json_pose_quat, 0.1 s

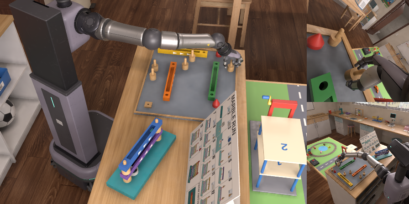R 406 -692 856, 0 0 -100, 77 -64 0, 43, tips 13 12 105, 20 67 106, 5 67 105, -9 34 56. Base. Camera -876 -1177 1961, 56 42 -71, 57 -82 -3
{"arm": {"position": [0.406, -0.692, 0.856], "rotation": [0.001, 0.906, 0.424, -0.001], "gripper": 0.043, "thumb": [0.013, 0.012, 0.105], "index": [0.020, 0.067, 0.106], "middle": [0.005, 0.067, 0.105], "ring": [-0.009, 0.034, 0.056]}, "base": [0.000, 0.000, 0.000]}

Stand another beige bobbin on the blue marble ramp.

{"arm": {"position": [0.407, -0.692, 0.854], "thumb": [0.013, 0.011, 0.105], "index": [0.020, 0.068, 0.105]}}
